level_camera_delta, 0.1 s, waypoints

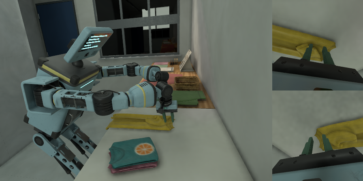R 154 481 873, 15 97 21, -96 9 28, 31. L 134 480 1050, -9 97 -25, 98 3 -21, 33. Base. Camera 556, -2 31 95, 100 7 0

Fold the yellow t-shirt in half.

R499512506506514506500 L529512489497483502500 B500500500
